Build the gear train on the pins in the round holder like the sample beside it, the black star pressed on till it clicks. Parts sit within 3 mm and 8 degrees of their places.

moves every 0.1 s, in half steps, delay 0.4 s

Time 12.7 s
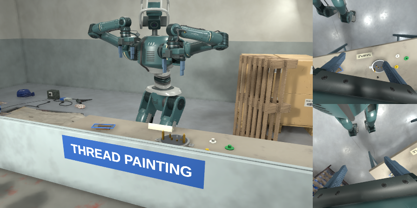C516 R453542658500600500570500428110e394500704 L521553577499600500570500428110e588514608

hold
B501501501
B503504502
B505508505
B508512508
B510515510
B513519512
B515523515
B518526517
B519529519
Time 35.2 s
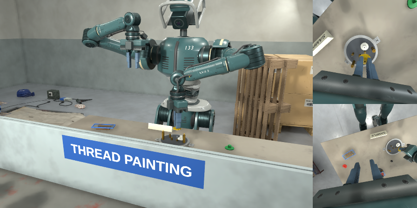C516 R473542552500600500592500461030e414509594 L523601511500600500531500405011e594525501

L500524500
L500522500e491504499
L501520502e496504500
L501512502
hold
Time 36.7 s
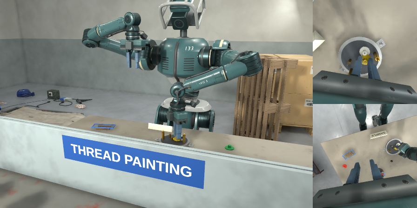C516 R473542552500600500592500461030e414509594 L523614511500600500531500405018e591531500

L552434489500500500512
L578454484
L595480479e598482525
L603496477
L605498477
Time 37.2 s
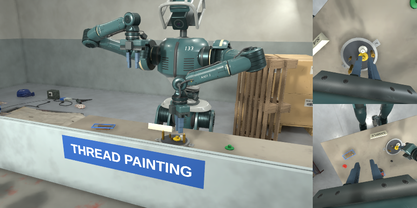C516 R473542552500600500592500461030e414509594 L526605510500600500531500405018e595527501

L604502479
L606502478501500497500
L603504477
L599510477
L584532483
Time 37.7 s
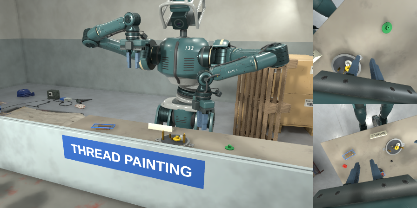C516 R473542552500600500592500461030e414509594 L551600505499600500531500405030e621524508

L564552488e534516533
L536556493
L513544494
L502528499
hold
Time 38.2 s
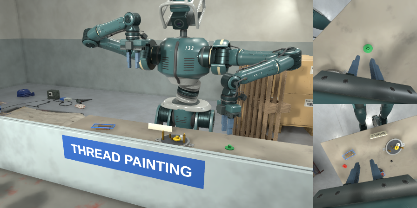C516 R473542552500600500592500461030e414509594 L576605500500600500531501405030e643529523

hold
hold
hold
L498514501
L496528500
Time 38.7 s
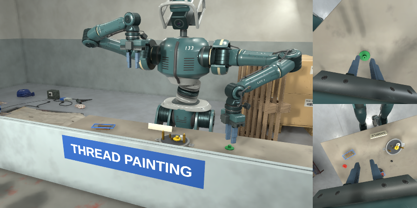C516 R473542552500600500592500461030e414509594 L579613499500600500531500405030e644531524

L496534502
L498528501
L500518500
hold
hold
L500500500500500500470
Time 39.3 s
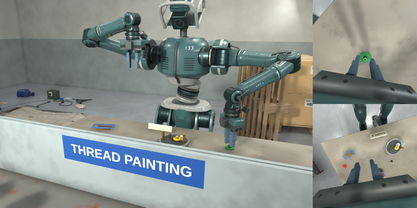C516 R473542552500600500592500461030e414509594 L578618499500600500531500405030e642532523

hold
hold
hold
hold
hold
hold
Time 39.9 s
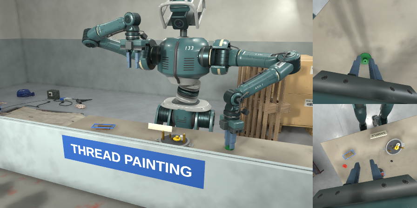C516 R473542552500600500592500461030e414509594 L578620499500600500531500405020e642533522

hold
L500476500
L498450501
L492420501
L482408503500502500500e502472506
L460422508500514500500
L440452513500528500500
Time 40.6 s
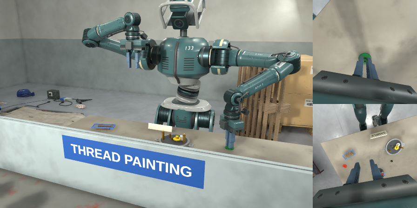C516 R473542552500600500592500461030e414509594 L578618499500600500531500405011e642532523

L420478517500536500500
L409492522500538500500
L405500523500540500500
L404502524500540500500e407486446
L401502523501540502500e401484453
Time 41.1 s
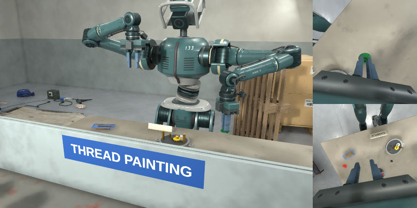C516 R473542552500600500592500461030e414509594 L571600501500600500522500402011e640526521

L403500522501538502500e403490461
L405500521501538502500
L405500523500538500500
L407500522500538500500
L412502523501536502500
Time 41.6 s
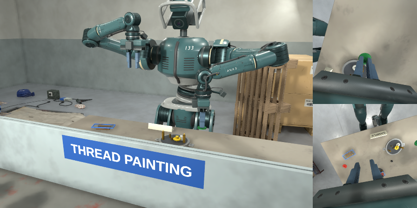C516 R473542552500600500592500461030e414509594 L546599507501600500486500401011e618522507

L435510515501526502500
L463518509500516500500e460504498
L484514503
hold
hold
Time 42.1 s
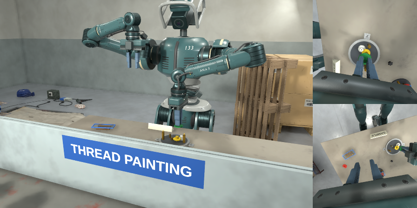C516 R473542552500600500592500461030e414509594 L522599512501600500454500411011e592523501

hold
L503516501
L501530502
L501536502
L500532500
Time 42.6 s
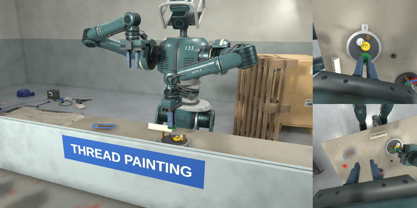C516 R473542552500600500592500461030e414509594 L517601513501600500448500415011e587524501

L500528500
L500524500
L501520502
L501518502
L501512502
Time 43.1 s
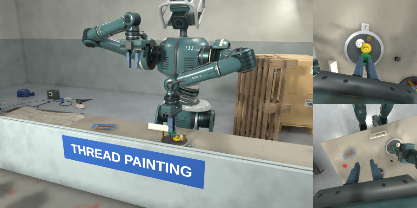C516 R473542552500600500592500461030e414509594 L517609514501600500448500415011e586528500

hold
hold
L501500502500500500510
L501500502500500500507
L500500500
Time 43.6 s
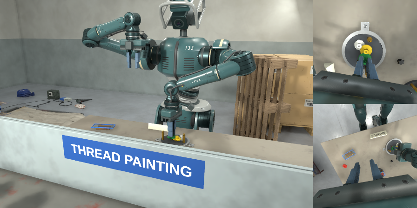C516 R473542552500600500592500461030e414509594 L517613513500600500448500415011e585531500

hold
R497502499 L501496497
R484514498 L502478499
R468530496 L507458497
R447550492 L529442486
R432564490 L556440474e570458507
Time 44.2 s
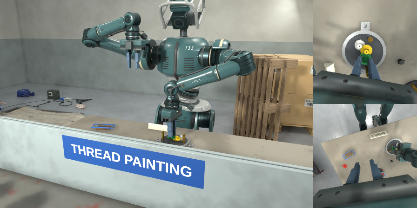C516 R473542552500600500592500461030e414509594 L517613514500600500448500415018e585531500

R424572489 L580456463
R422572490500498500500 L594478460
R422572490 L601492457
R423572487 L600496455
R423574487e491528539 L600496455e592500537
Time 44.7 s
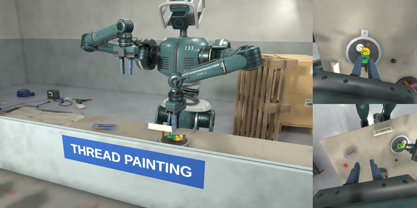C516 R463551550500600500592500461030e410516600 L523602511500600499448500415018e593524501

R421574488e493522535 L600494455
R422572490 L600494455
R422572490 L601494457
R421572488501498502500 L599494457
R421574488 L593494458
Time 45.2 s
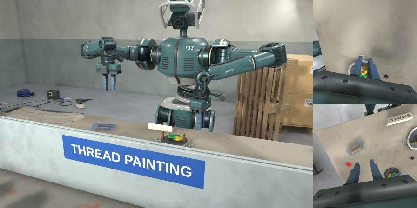C516 R443570546500600500593500462030e405527612 L548599500500600500448500415018e620523508

R424572489 L573496467501500497500
R424570489 L551498476
R421572488 L526498489
R425568489 L509500496
R444554491
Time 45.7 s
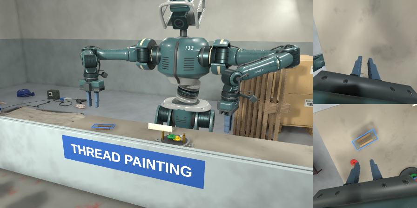C516 R422589543500600500593500463030e405533617 L574597488499600500448499415018e640527521

R467538495
R486520497
hold
R500500500500500500500
hold
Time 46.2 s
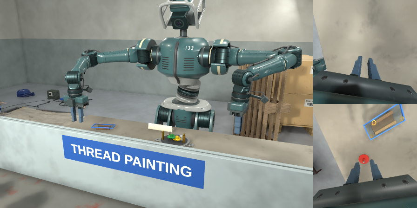C516 R403607540500600500593500463030e405538615 L581597485500600500448500415018e643528524

R499502498
R502514495
R503526492
R503534492
R500534496
R499532498
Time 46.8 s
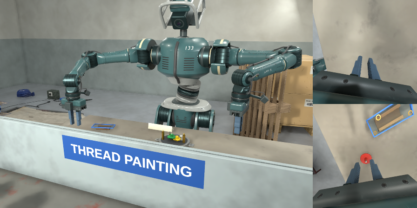C516 R401610540500600500593500463030e405539614 L581597485500600500448500415018e643528524

R500526500
R500516500
hold
hold
R500500500500500500470
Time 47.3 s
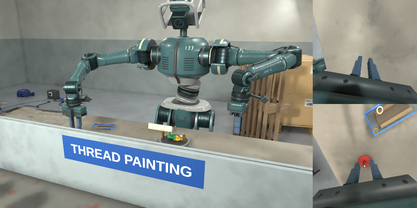C516 R401618538500600500593500463030e406542611 L581597485500600500448500415018e643528524

hold
hold
hold
hold
hold
hold
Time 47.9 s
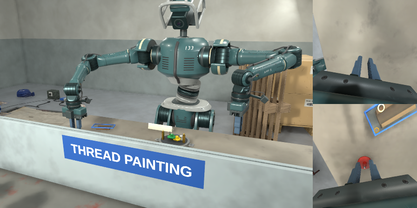C516 R401620539500600500593500463021e406543611 L581597485500600500448500415018e643528524

hold
R500478500
R502454499e497480508
R507424497e496470511
R516412497e496468506
R544422492
R577446487
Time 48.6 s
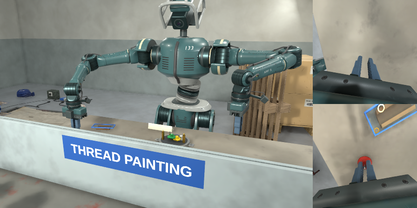C516 R402618539500600500593500463011e406543611 L581597485500600500448500415018e643528524

R597474482
R605492481
R607500480
R607500480
R609500479e514500446
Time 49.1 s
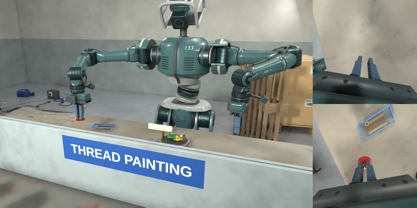C516 R411600537500600500593500463011e405536612 L581597485500600500448500415018e643527524

R609500481e517498443
R608500482e521502439
R607500480e526504434
R607500480e533504429
R607500480497500499500e539506429
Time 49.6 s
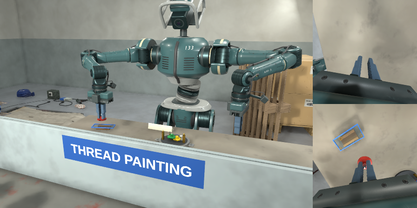C516 R438599532500600500593500463011e408537601 L581597485500600500448500415018e643527524

R608500482e544504429
R608500482 Le500496500
R605500481
R609500479
R607500480
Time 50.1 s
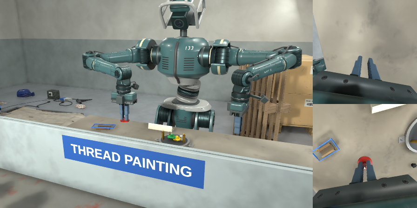C516 R466599528500600500593500463011e415538583 L581597485500600500448500415018e643528524

R607500480
R605502481
R600506483
R569518488
R535528496
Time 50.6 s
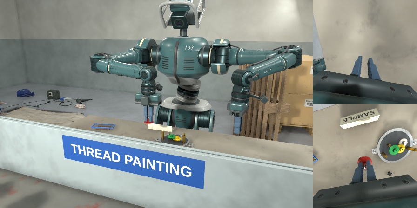C516 R495599523500600500593500463011e431539564 L581597485500600500448500415018e643527524

R510522498
R502508499
hold
hold
R504514500
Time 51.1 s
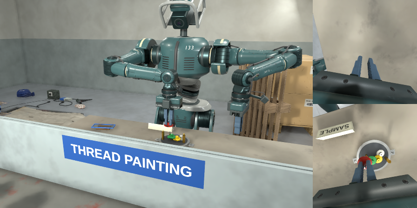C516 R515602520500600500593500463011e448541554 L581597485500600500448500415018e643527524

R509526501
R507532501
R502528499
R500524500
R500520500
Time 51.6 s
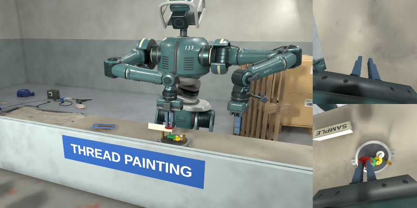C516 R516605520500600500593500463011e448542554 L581597485500600500448500415018e643527524

R500514500500498500500
hold
hold
R501500502500500500510
R501500502500500500507
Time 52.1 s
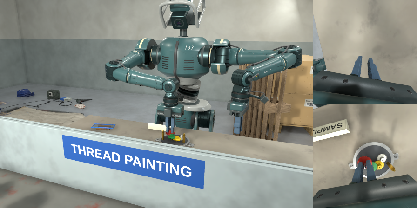C516 R517612520500600500593500463011e449546554 L581597485500600500448500415018e643527524

hold
hold
R497496499
R496478500
R491458504500502500540
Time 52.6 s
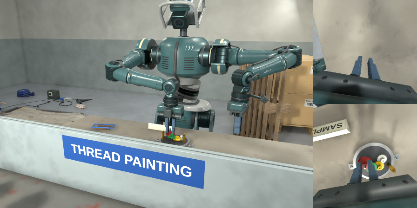C516 R517612520500600500593500463018e450546554 L581597485500600500448500415018e643527524

R472448512500512500540
R452450521500522500540
R432468529500532500539
R419486535500536500500
R414498537500538500500
R412500538500538500500
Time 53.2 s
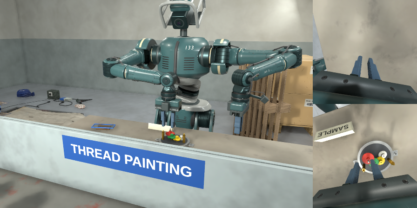C516 R513603521500600500591500458037e446543555 L581597485500600500448500415018e643527524

R411502541503540501500
R411500541503540501500
R411500541501538502500
R410500539500538500500
R413500540500538500500
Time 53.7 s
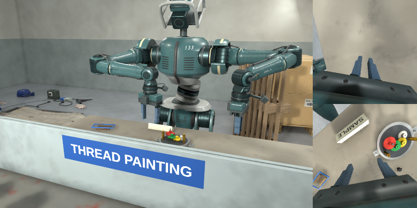C516 R491600530501600499573499431072e428540568 L581597485500600500448500415018e643527524

R413500540500540500500
R412500538501538502500
R412500538501538502500
R412500538501538502500
R413502540500540500500
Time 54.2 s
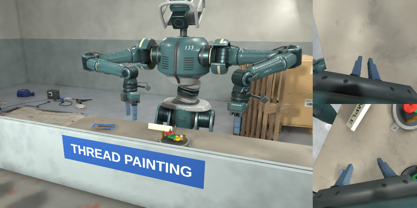C516 R468600541500600500544499410072e412540589 L581597485500600500448500415018e643527524

R416504538500538500500
R419510535500538500500
R432530529503530501500
R449548522503520501500
R471554514500510500500
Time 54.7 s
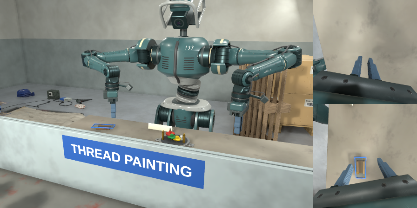C516 R445601551500600499510499401072e405538613 L581597485500600500448500415018e643527524

R488548507
R498530501
hold
hold
hold
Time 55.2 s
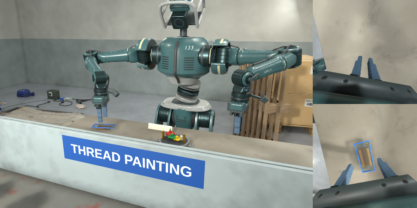C516 R431610556501600500490500401072e405539626 L581597485500600500448500415018e643527524

R503512497
R504526494e500504485
R503532497e500502485
R501526497
hold
R500506500
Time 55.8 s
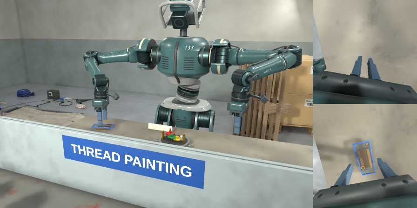C516 R431614556500600500490500401072e405540625 L581597485500600500448500415018e643527524

hold
R500500500501500502493
hold
hold
R500500500500502500493
